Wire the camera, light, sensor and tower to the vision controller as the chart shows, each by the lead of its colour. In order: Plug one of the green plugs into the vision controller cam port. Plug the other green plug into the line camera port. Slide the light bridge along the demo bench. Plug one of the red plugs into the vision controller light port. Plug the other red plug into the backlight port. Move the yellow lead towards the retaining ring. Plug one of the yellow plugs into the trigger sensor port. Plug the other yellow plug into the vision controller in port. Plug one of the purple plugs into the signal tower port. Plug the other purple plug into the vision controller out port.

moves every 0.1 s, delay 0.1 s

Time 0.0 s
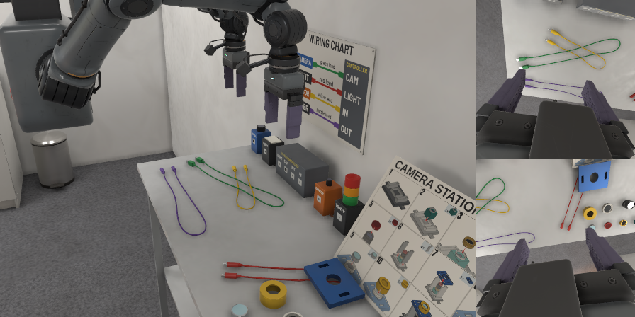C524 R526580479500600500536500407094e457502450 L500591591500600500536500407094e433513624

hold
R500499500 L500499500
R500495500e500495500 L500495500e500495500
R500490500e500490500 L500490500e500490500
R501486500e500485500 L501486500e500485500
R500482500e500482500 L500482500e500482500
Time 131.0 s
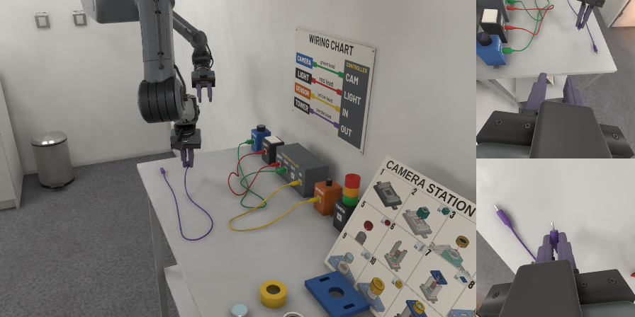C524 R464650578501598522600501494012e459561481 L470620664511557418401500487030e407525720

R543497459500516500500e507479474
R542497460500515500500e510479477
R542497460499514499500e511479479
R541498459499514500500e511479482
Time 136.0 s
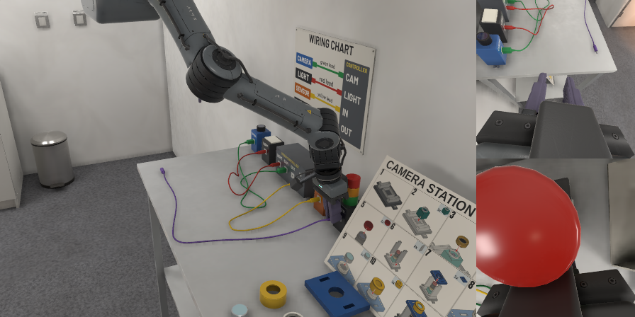C524 R565653500520598508536500407012e489548477 L470620664511557418401500487030e407525720

hold
R499500500500500500500
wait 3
R500500500
hold
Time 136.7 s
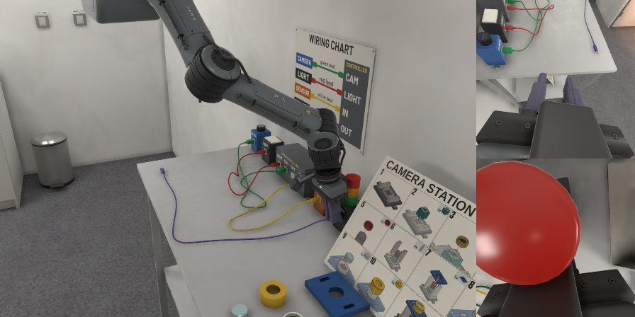C524 R565653500520598508536500407012e489548477 L470620664511557418401500487030e407525720

hold
hold
R499500500500500500514
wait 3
R500500500
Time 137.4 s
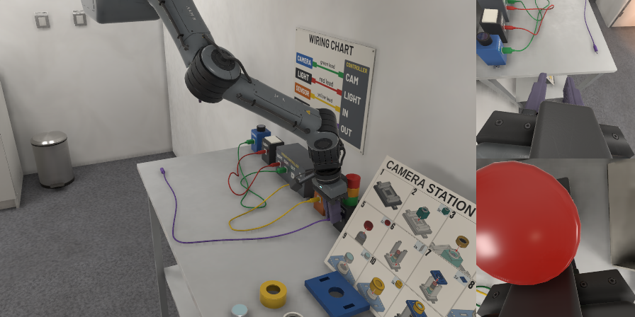C524 R565653500520598508536500407014e489548477 L470620664511557418401500487030e407525720

hold
hold
hold
R496487499
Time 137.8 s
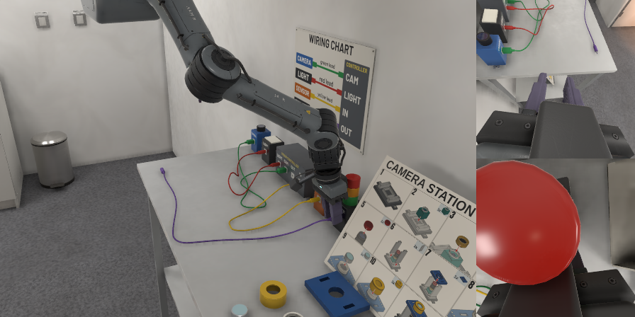C524 R565653500520598508536500407026e489548477 L470620664511557418401500487030e407525720

R490473500
R479466505
R468467515500499501500
R459475524500495501500
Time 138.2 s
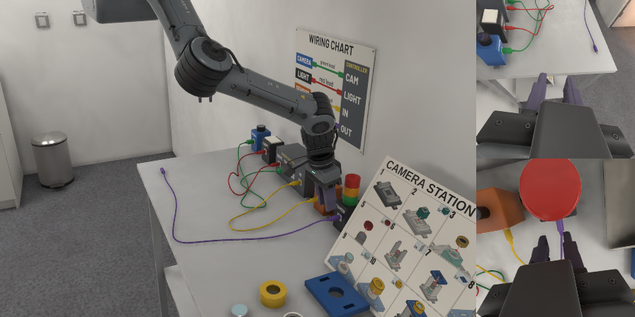C524 R559642502520598508536500407026e484542470 L470620664511557418401500487030e407525720

R455484530500491500500
R452490534501486500500
R452493535501481500500
R453495535500480500500
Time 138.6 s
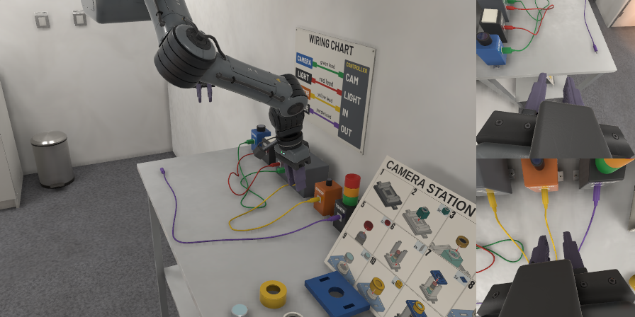C524 R537634517518598512555500416026e475534460 L470620664511557418401500487030e407525720

R453497535500481500500
R453498535500482501500
R453498535500482501500
R453499535501483500500
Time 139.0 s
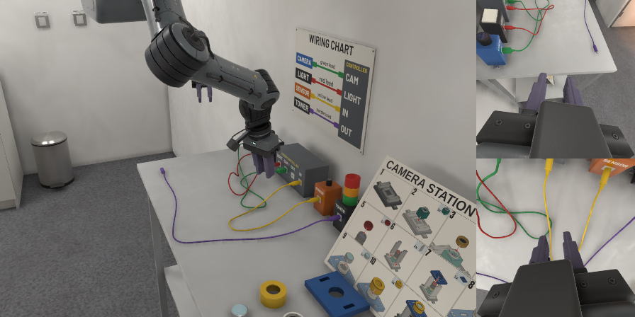C524 R519633531515598515573500432026e473534460 L470620664511557418401500487030e407525720

R453500535501484500500
R453500535500484500500
R454500535500484500500
R454501535500484500500
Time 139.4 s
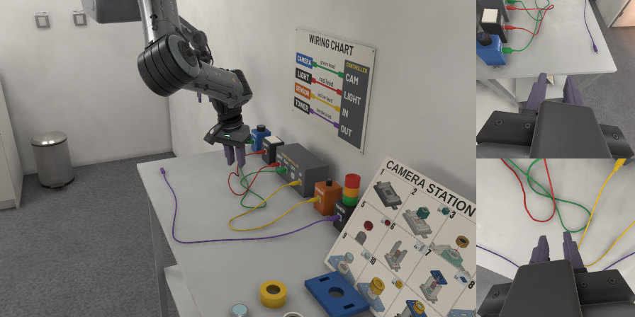C524 R498633546511598519588500453026e468540462 L470620664511557418401500487030e407525720

R453501535500484500500
R453501535500483500500
R453502535500483500500
R453503535501483500500
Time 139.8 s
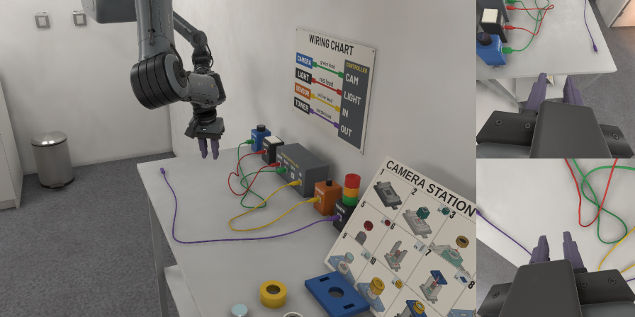C524 R478633562506598521597499477026e462549468 L470620664511557418401500487030e407525720

R453503535501482500500
R454504534500480500500
R454506534500478500500e509522529
R453508534500476500500e512523534
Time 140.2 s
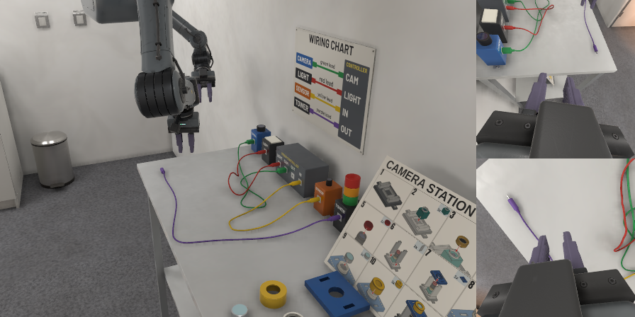C524 R455635580498598522600499510026e462560481 L470620664511557418401500487030e407525720

R455511532500477500500e509523537
R461517528500484501500e507519536
R469522522500492501500e506515532
R482524513e503509521
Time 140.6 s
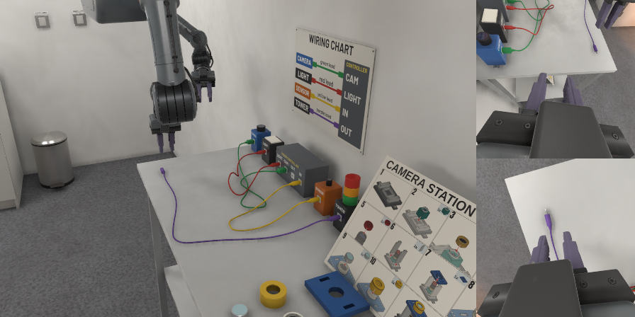C524 R439641591493598521594500533026e465568493 L470620664511557418401500487030e407525720

R493522505e501505511
R499513500e500501503
hold
hold
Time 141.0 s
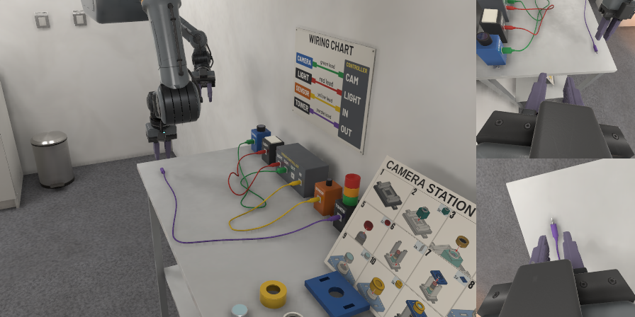C524 R436649594493598521594500534026e466570499 L470620664511557418401500487030e407525720

R500500500
R500502500
R499510500
R498518499
R498524500500499500500
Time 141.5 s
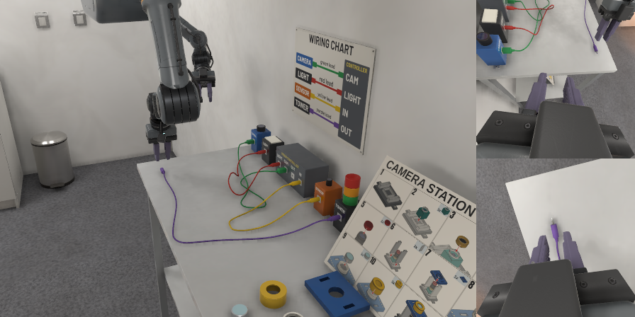C524 R436651594493598521594500534026e466570500 L470620664511557418401500487030e407525720

R499525500
R499521499
R500515499
R501508500
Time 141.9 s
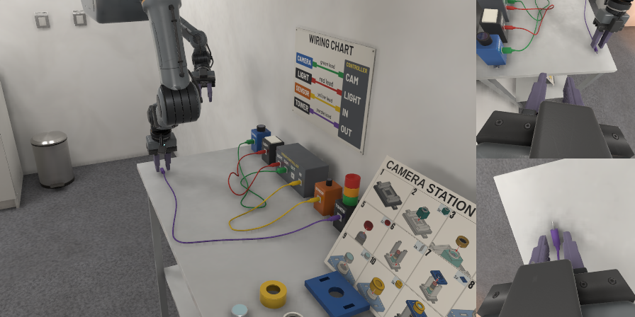C524 R435661594492598520594500535026e466572503 L470620664511557418401500487030e407525720

hold
R500500500
R500500500500500500474
hold
hold
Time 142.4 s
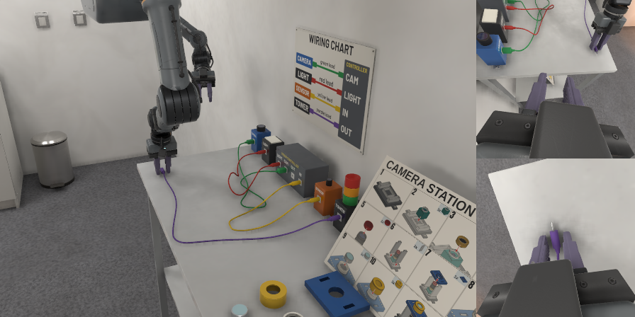C524 R435663594492598520594500535026e466572504 L470620664511557418401500487030e407525720

hold
hold
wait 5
R499500499
hold
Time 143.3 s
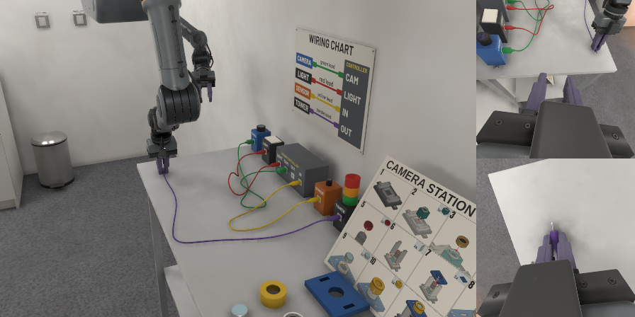C524 R435663594492598520594500535012e466572504 L470620664511557418401500487030e407525720

hold
hold
R503486499500503500500
R509474497500507500500
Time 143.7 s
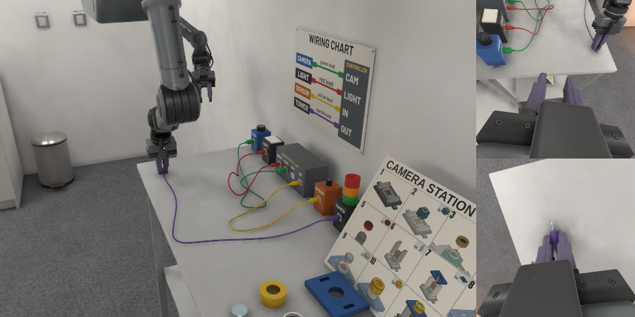C524 R435662593492598520594500534012e466572504 L470620664511557418401500487030e407525720

R522474490500518500500
R535480485500528500500
R547485480500531500500
R555489478500530499500
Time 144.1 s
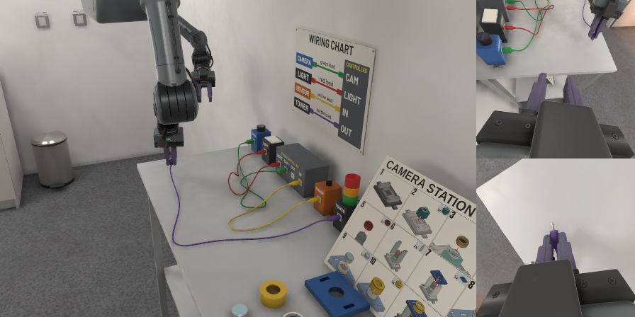C524 R450651587500598522600501498012e465567491 L470620664511557418401500487030e407525720

R558493477500527499500
R557495476500524500500
R557496476500523500500
R557497477500522500500e496493489
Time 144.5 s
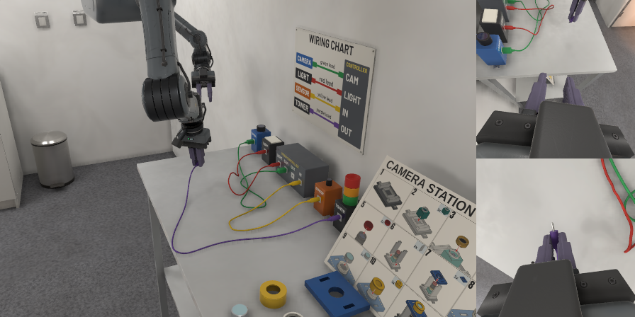C524 R472648578508598521593500464012e462562483 L470620664511557418401500487030e407525720

R558497477500521499500e497497494
R558498477500522499500e495500499
R557499477500523500500e495504505
R558500479500524500500e497507511
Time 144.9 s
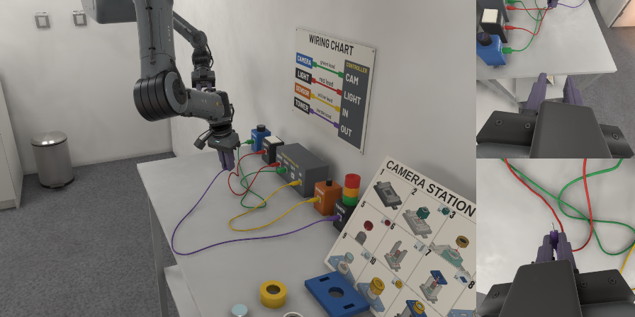C524 R500647566515597517573500432012e459561481 L470620664511557418401500487030e407525720

R559502480500527500500e499512517
R558503483500529500500e502514523
R552507490499523500500
R545510497499514500500
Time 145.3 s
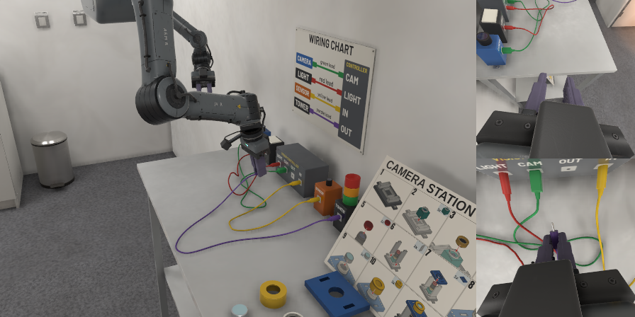C524 R522649559520598510544501410012e459565487 L470620664511557418401500487030e407525720

R533510502500507499500
R521508505
R509505504
R503502502
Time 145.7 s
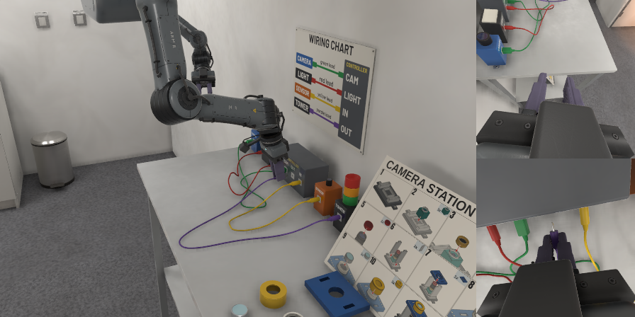C524 R535653560521597508536500407012e466569496 L470620664511557418401500487030e407525720

hold
hold
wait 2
R502500500
R504500501500500501500
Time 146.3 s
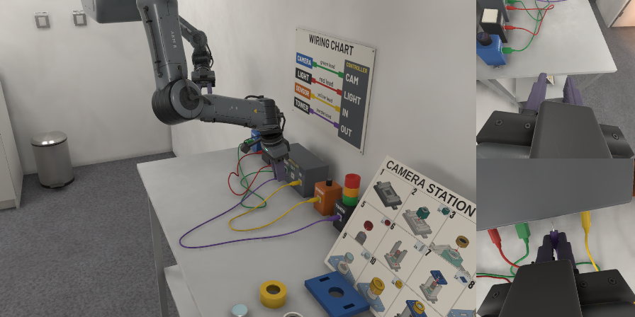C524 R535653560521597508536500407012e467569496 L470620664511557418401500487030e407525720

R506499502
R505499502499500501500
R504500502
R505500502
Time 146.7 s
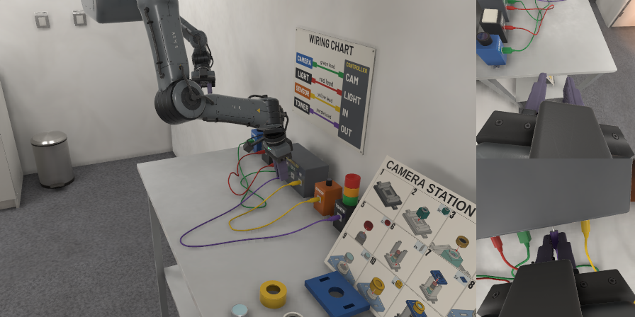C524 R537653560520598507536500407012e468570499 L470620664511557418401500487030e407525720

R506499502
R505499502
hold
hold
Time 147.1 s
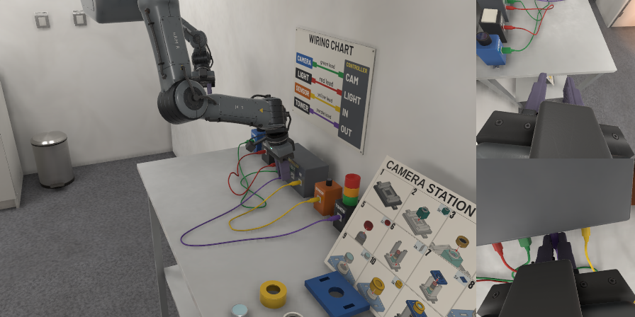C524 R539653561519598507536500407012e469570500 L470620664511557418401500487030e407525720

hold
R506498503
R510497504
R512496505
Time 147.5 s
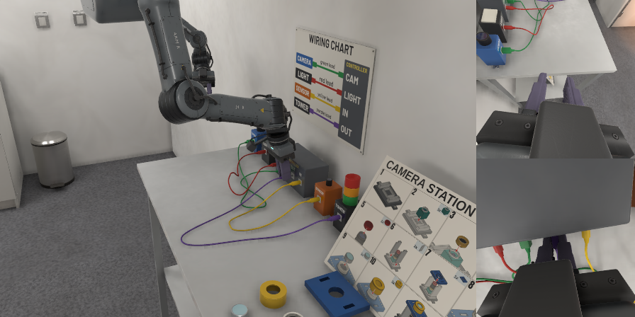C524 R540653561519598507536500407012e470570501 L470620664511557418401500487030e407525720

R512496505501500499500
R513495506
R514495506
R513495506
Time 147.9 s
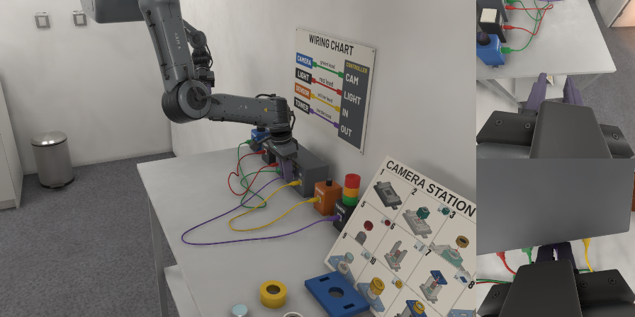C524 R541653562517598506537500407012e471571503 L470620664511557418401500487030e407525720

hold
R507497503
R504498502
R501499501
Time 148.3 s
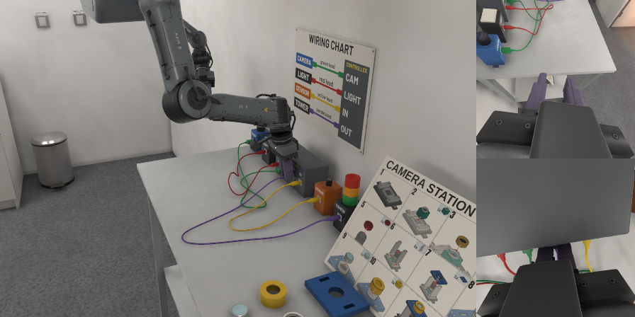C524 R541653562518598507536500407012e472571503 L470620664511557418401500487030e407525720

R498499500
R498500500
hold
hold
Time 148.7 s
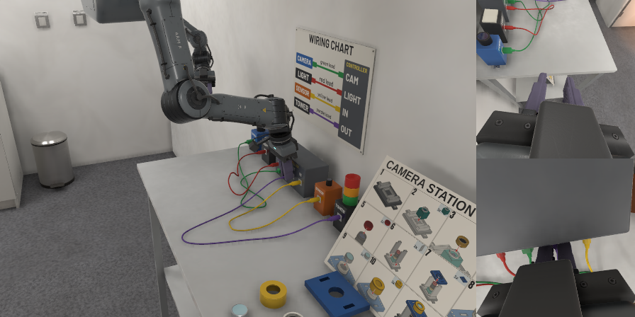C524 R541653562520598507536500407012e471570501 L470620664511557418401500487030e407525720

R498499500500500500514
hold
hold
hold
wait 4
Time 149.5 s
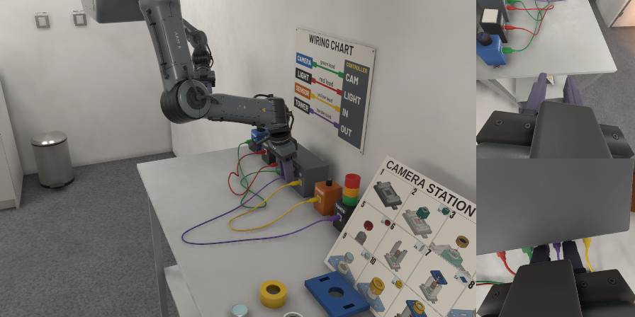C524 R541653562520598507536500407026e470570501 L470620664511557418401500487030e407525720

hold
hold
R496489498
R491476496500500500540
R482466493500500500540
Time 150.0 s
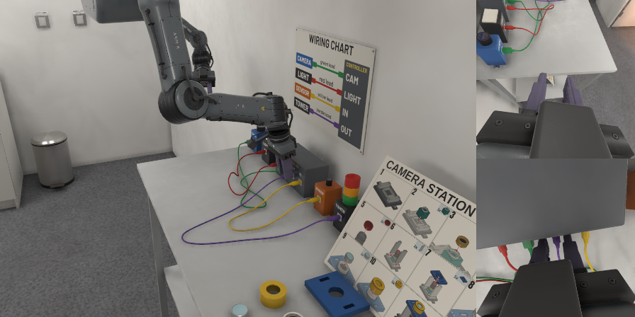C524 R540649561520598508536500407026e469570501 L470620664511557418401500487030e407525720

R474462490500500500540e470504497
R467464487500500500540e464504501
R463469485500500501540e460504506
R463476484499500501540e461501508
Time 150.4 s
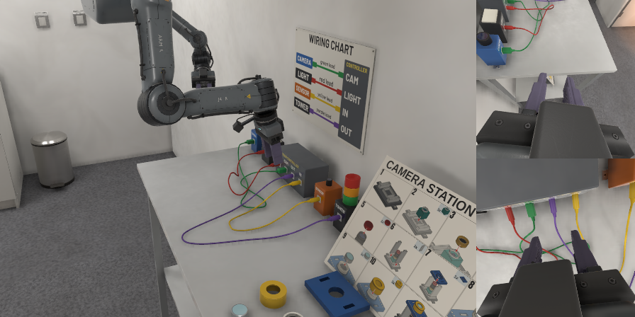C524 R527634557520598508536500407057e456571499 L470620664511557418401500487030e407525720

R467482486499500500530e465500507
R474488489e473500506
R481493492e481499505
R491496497e491499503
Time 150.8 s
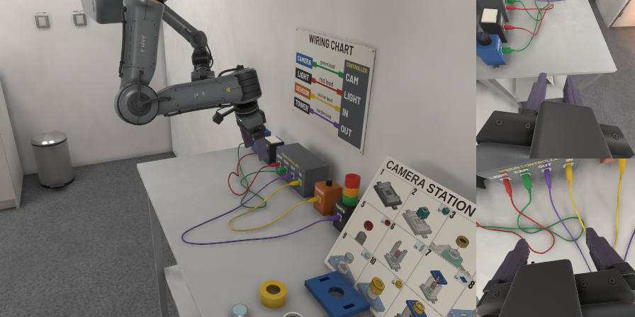C524 R514626551520598508536500407094e441571501 L470620664511557418401500487030e407525720

R497499499
hold
hold
hold
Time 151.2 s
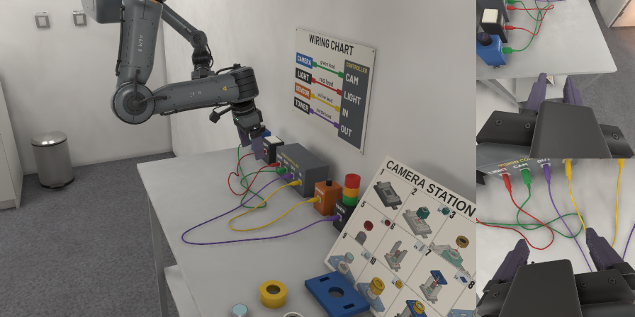C524 R513625550520598507536500407094e439571502 L470620664511557418401500487030e407525720

hold
hold
hold
hold
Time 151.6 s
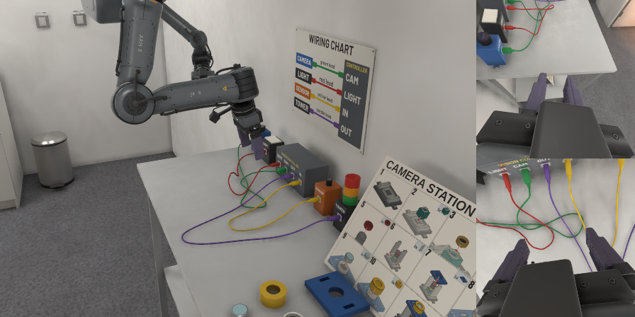C524 R513625551520598507536500407094e439571502 L470620664511557418401500487030e407525720

hold
hold
hold
hold
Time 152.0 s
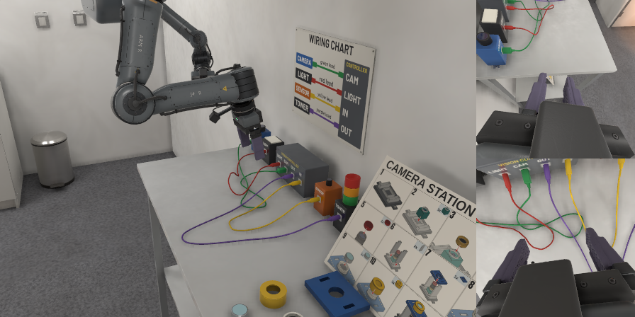C524 R513625551520598507536500407094e439571502 L470620664511557418401500487030e407525720

done
